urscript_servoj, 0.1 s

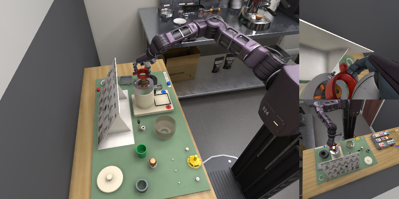R joints 119 64 -123 89 70 -66 65, 555 -410 1076, -1 1 -100, 82 -58 -1, 57, tips 13 5 104, 20 75 105, 5 76 105, -9 36 47, -18 35 43. Torso joints 701. Base. Camera 635 340 1665, -10 -68 -73, -99 17 -2
servoj([2.0848, 1.1135, -2.1486, 1.5515, 1.2172, -1.1444, 1.1335])
rq_move(73)
set_thumb([0.013, 0.005, 0.104])
set_index([0.020, 0.075, 0.105])
set_middle([0.005, 0.076, 0.105])
set_ring([-0.009, 0.036, 0.047])
set_little([-0.018, 0.035, 0.043])
set_torso([0.701])
set_base([0.000, 0.000, 0.0000])

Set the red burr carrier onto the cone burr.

servoj([2.0751, 1.1000, -2.1570, 1.5655, 1.1837, -1.1553, 1.1710])
rq_move(120)
set_thumb([0.014, 0.024, 0.102])
set_index([0.020, 0.066, 0.105])
set_middle([0.006, 0.065, 0.104])
